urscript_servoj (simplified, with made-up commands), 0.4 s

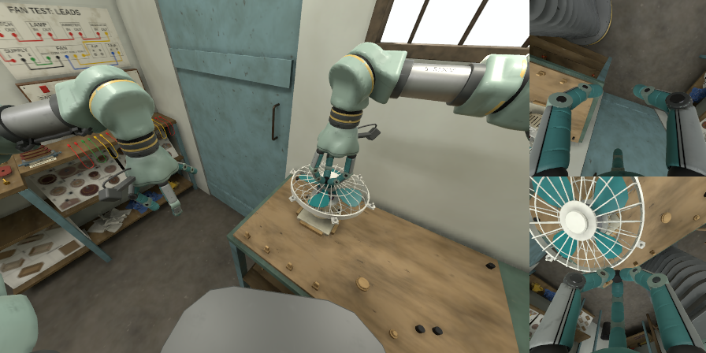R joints 116 26 -100 96 -101 109 41, 480 -103 292, -1 0 -100, -99 14 1, 9, tips 0 -13 146, 10 6 145, -11 6 145. L joints 112 60 -89 127 -112 124 138, 364 278 270, 0 0 -100, -38 92 0, 102, tips 0 34 146, 29 -17 146, -95 -55 130. Torso joints 349. Base. Camera 110 13 593, 76 10 -64, 13 -99 0
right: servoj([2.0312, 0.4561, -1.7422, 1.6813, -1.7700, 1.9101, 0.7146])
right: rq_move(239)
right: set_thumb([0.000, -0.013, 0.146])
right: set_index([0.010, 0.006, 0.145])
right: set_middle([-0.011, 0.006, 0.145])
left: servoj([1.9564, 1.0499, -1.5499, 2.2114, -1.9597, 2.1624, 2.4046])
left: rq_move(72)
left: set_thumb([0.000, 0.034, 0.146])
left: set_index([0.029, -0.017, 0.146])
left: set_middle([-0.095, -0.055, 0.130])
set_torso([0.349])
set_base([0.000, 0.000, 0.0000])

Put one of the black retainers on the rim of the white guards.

right: servoj([1.8870, 0.2738, -1.7462, 1.5774, -1.8241, 1.7841, 0.7184])
right: rq_move(255)
right: set_thumb([0.000, -0.002, 0.140])
right: set_index([-0.003, -0.002, 0.137])
right: set_middle([0.003, -0.002, 0.137])
left: servoj([1.9566, 1.0500, -1.5486, 2.2128, -1.9585, 2.1623, 2.4063])
left: set_index([0.028, -0.016, 0.147])
set_base([0.000, 0.000, 0.0004])
